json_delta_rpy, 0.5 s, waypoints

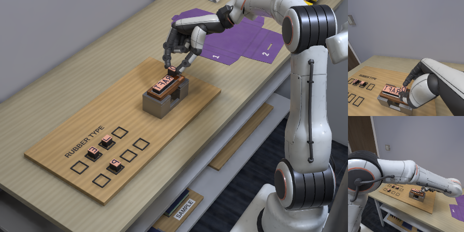R 576 -225 135, 3 61 -79, 100 -3 2, 8, tips 22 45 176, 23 86 178, 9 64 89, -15 61 80, -31 59 73. Base. Camera -112 888 1106, 39 -63 -67, -83 -55 4

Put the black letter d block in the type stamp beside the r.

{"arm": {"position": {"x": -0.7, "y": 0.5, "z": -3.0}, "rotation": {"roll": 0.4, "pitch": -0.1, "yaw": 0.0}, "grip": 0.00, "thumb": {"thumb_x": 2.4, "thumb_y": 18.0, "thumb_z": -5.0}, "index": {"index_x": 2.4, "index_y": -17.4, "index_z": -6.3}, "middle": {"middle_x": -0.1, "middle_y": -0.7, "middle_z": -0.3}, "ring": {"ring_x": -0.3, "ring_y": 0.5, "ring_z": -0.4}, "little": {"little_x": 0.7, "little_y": -0.1, "little_z": 0.0}}, "base": {"forward": -0.2, "left": 0.0, "turn_left": 0.0}}
